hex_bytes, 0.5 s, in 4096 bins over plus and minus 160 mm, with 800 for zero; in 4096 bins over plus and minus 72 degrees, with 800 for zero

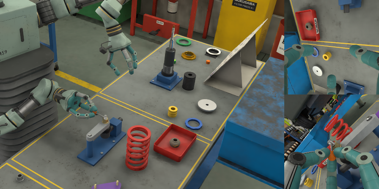R -122 859 1088, 85 2 -53, -12 98 -16, 8, tips 0 -11 146, 11 6 146, -11 6 146. L -2 752 1239, 37 88 -28, -91 41 7, 69, tips 0 43 146, 37 -21 146, -37 -21 146. Base. Camera 995, 4 57 82, 100 -7 0

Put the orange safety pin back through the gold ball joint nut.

7FF7FC904800800800FFF800800800800800800800800800800800800800800800828800800800800800800800800800800800800
